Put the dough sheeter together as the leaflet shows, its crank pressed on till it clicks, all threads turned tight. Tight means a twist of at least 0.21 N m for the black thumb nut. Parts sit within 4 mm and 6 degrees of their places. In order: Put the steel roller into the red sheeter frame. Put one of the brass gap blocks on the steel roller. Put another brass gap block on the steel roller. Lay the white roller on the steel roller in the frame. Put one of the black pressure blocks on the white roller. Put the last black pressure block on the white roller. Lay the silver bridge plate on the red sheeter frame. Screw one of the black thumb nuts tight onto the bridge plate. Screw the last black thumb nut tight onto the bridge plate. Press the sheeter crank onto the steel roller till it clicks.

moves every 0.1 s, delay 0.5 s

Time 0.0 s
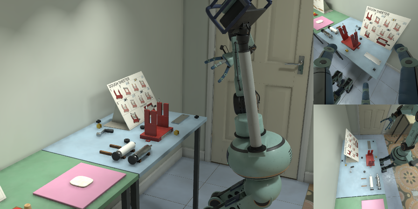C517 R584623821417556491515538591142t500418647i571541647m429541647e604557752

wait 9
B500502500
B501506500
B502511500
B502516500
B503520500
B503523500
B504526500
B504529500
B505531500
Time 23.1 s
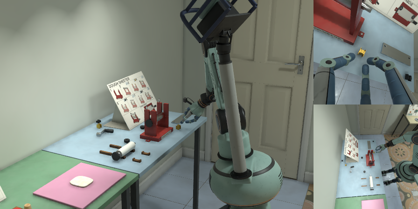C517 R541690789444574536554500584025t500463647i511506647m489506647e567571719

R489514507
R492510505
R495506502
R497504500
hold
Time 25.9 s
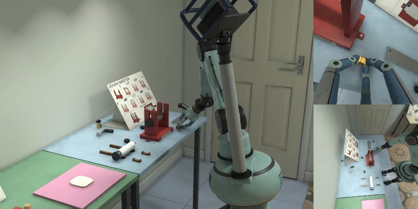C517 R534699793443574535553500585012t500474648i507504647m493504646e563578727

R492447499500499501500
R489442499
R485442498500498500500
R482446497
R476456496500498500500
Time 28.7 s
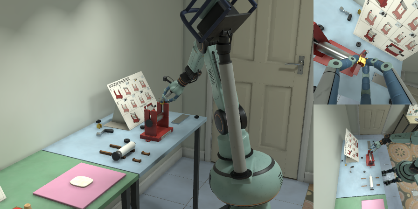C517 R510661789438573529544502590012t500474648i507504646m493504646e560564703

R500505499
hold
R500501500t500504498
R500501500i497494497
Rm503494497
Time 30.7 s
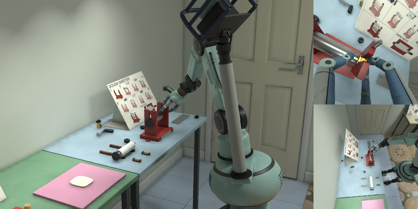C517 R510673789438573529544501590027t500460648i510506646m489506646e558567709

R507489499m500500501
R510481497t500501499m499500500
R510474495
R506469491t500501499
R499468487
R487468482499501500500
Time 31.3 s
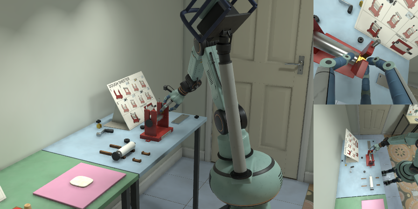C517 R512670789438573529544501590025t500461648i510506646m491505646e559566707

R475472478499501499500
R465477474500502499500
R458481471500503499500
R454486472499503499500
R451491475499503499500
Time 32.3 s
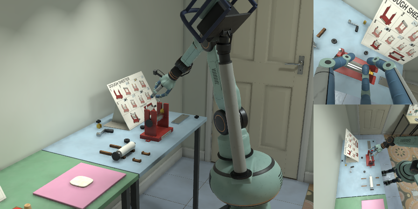C517 R492645770441574532549501587025t500462646i510506646m490505646e562557681

R447514515500505501500
R449515522501505501500
R451516528501504501500
R456517531500504500500
R460519533500504500500
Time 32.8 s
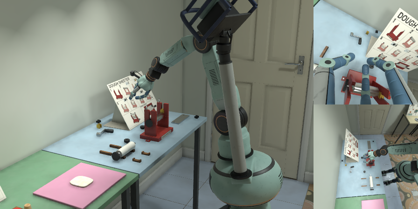C517 R463647765445575537557501582025t500462646i510506646m490505646e550562688

R468523530501503501500
R476526526501502501500
R484529520
R490532514500501500500
R494534511
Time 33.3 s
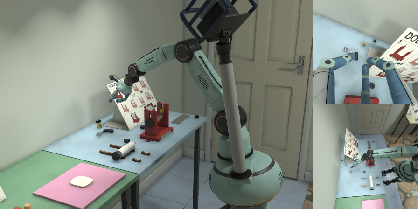C517 R436655778449575542563500578025t500462646i510506646m490505646e530579703

R494534509
R494534508
R495532506
R496528505
R496523505
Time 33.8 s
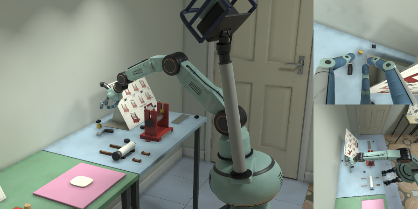C517 R424672789450575543565500576025t500462646i510506646m490505646e520594712

R497516503
R499509502
hold
hold
R500500500
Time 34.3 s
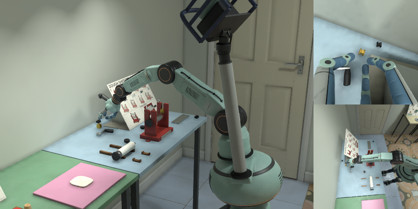C517 R422687793450575543565500576025t500462646i510506646m490505646e515605716

hold
hold
hold
R498502502500501500500
R496505504
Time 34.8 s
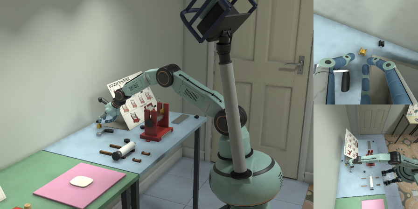C517 R421690793450575544565500576025t500462646i510506646m490505646e514607717

R493509508500501500500
R491513510
R490514510
R491513508
R493509506
R495506504
R497504502
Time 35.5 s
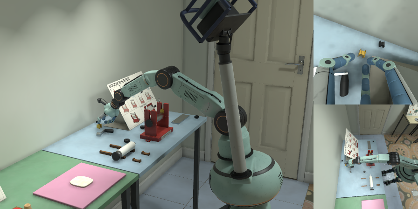C517 R419693796450575544567500575025t500462646i510506646m490505646e512613719

R498502500
hold
R500500500
hold
hold
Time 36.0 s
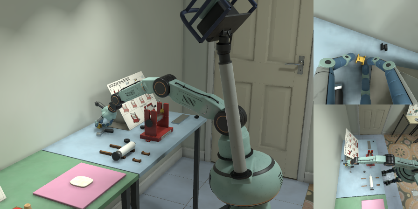C517 R415698799450575544567500575025t500462646i510506646m490505646e510622721

Rt500506500i496498499m504498499
Rt500504502
Rt500504501
Rt500505501i497499500m503499500
Rt500507500m502499500
Rt500507500
Rt500508499i498499499
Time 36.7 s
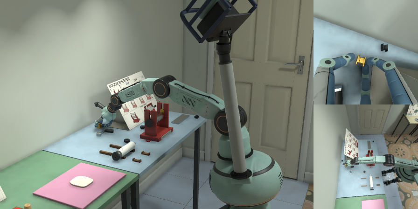C517 R415699799450575544567500575021t500465647i509505646m491505646e510622721

Rt500509498m503498498
Rt500510497m504497497
Rt500512496m505495496
Ri497496497m505493496
Rt500512496i496494497m504492496
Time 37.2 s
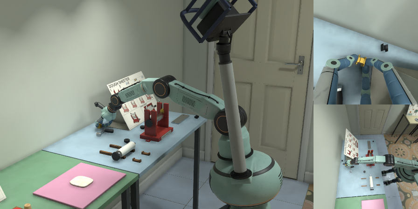C517 R415699799450575544567500575014t500472648i507504647m493505647e510622721

Ri495493496
R500497500
R500493500
R501489498
R502486496
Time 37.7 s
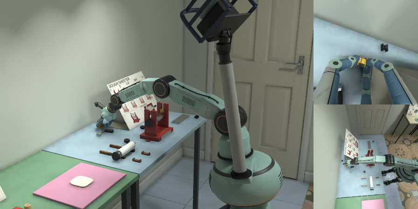C517 R415699799450575544567500575013t500475648i507505646m493506646e510622721

R504484490499500498500
R506484484498499497500
R508485476497497497500
R511487468496496496500
R513487459495494495500
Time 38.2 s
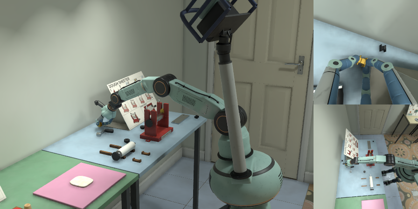C517 R415694799450575544567500575012t500474648i506505646m493505646e511619720

R515487452494493495500
R517487448494491496500
R519488446494490496500
R521488445494489496500
R522488444494488497500
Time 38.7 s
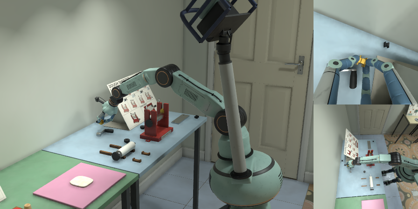C517 R420687783453580537562500579012t500474648i506505646m493505646e514603713

R525486447494488498500
R528483450495488499500
R533479457496488502500
R538475465497489504500
R541472480499492505500
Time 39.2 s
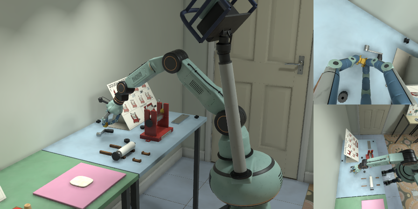C517 R432680751452586519544505590012t500474648i506505646m493505646e524583701

R544471492501495506500
R547471506503499506500
R547472517505503506500
R545474526506506505500
R544478531506508504500
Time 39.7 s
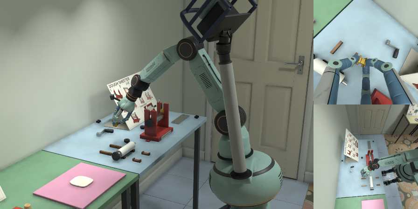C517 R449669733446584507528510595012t500474648i506505646m493505646e542566689

R543482533506509503500
R540488531505510502500
R535495526504509500500
R528501519502507499500
R517507511501505499500
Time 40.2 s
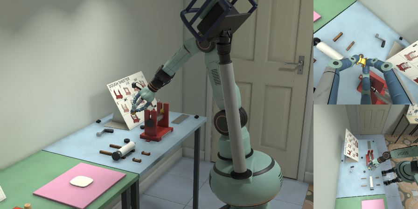C517 R474654743437576518533505594012t500474648i506505646m493505646e562557679

R510510505500503499500
R505509502
R502505501500501499500
R500502500
hold
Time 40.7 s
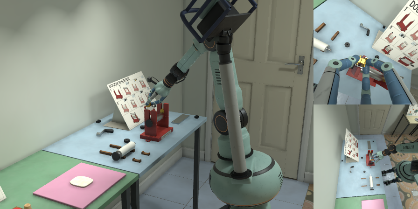C517 R491652755440574531545500589012t500474648i506505646m493505646e566556675

hold
hold
hold
R500501500501501500500
R500502500502502499500
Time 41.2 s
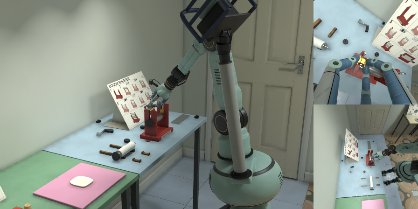C517 R492655756441575531547500588012t500474648i506505646m493505646e565556676

R499505500503503499500
R499508500503503499500
R500514500
R500519499
R500522500
R500524500
R501522500
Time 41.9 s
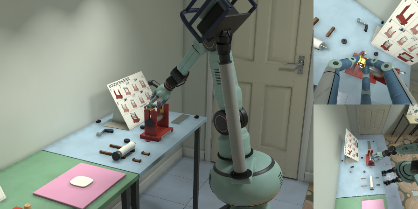C517 R492656756443574536550497587012t500474648i506505646m493505646e565556676

R501517500
R501510500
R500505500
hold
hold
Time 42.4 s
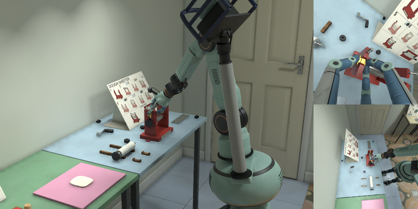C517 R492669756444574537550496586012t500474648i506505646m493505646e559558683

hold
Rt500496499i502499502m500499501
Ri502497501
hold
Rt500496499
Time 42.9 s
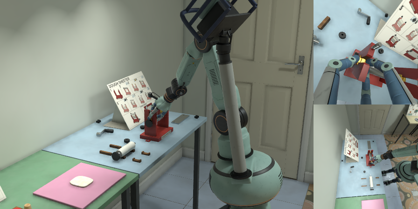C517 R492672756444574537550496586012t500474648i506505646m493505646e558559685

Rt500493500i499501500
Rt500492501
Rt500492501
hold
hold
hold
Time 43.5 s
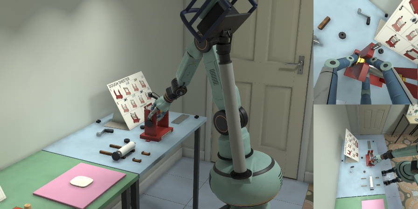C517 R492671756444574537550496586017t500469647i508502647m492505648e558559685

Rm500499500
hold
hold
hold
R502498500
R504493499
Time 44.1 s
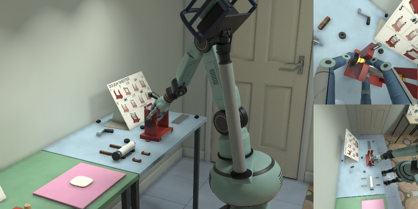C517 R492671756444574537550496586023t500460648i507504647m492505648e558559685

R507487497
R509480494
R509474492499499500500t500501499
R505473488499498498500t500502499
R500475486500497496500i499500499
R492478484500495494500
R486484483500492492500m501498500
R480493482501487487500t500501500
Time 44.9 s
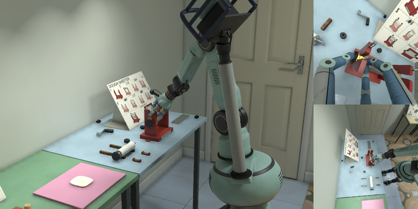C517 R496663753443574536550496587023t500460648i507504647m492504648e564556677

R474501480501482483500
R470511478501477478500
R467518476500471473500
R465523476498466470500
R463525475496462469500
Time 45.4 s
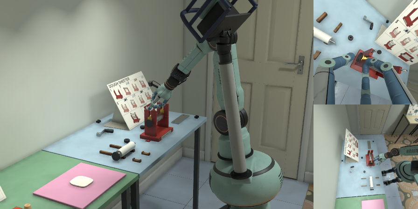C517 R492653745448580531540490591021t500461647i507504646m492504648e570555670

R460527473491459471500
R459528471487459474500
R459529470484462478500
R460529469482466482500
R465527470483472486500
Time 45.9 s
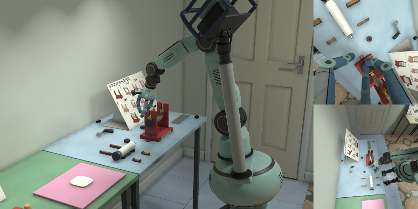C517 R474663730486599510474487596021t500462647i507504646m492504648e549562684

R473522475486480490500
R482515483491489495500
R490509490495495498500
R495504495
R498502498499499500500
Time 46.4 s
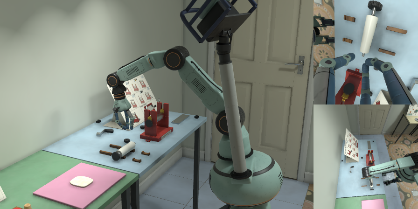C517 R454678713528595487423530556021t500462647i507504646m492504648e513590693

hold
hold
Rt500491500i503502500m497502500
hold
Rt500491500i503502500m497502500
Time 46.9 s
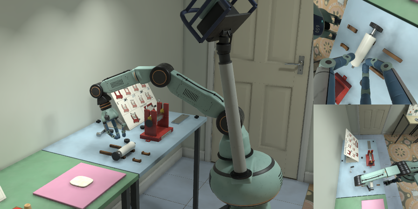C517 R448683708535592482419539543021t500462647i507504646m492504648e506601693

Rt500494500i503502500m497502500
Ri503502500m497502500
Rt500497500i503502500m497502500
Ri503502500m497502500
Ri503502500m497502500
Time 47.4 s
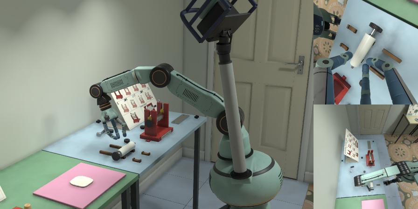C517 R448683708535592482419539543030t500454647i509505646m489506648e506601693

Ri503502500m497502500
Ri503502500m497502500
Ri503502500m497502500
Ri504502500m497502500
Ri506503501m496502499
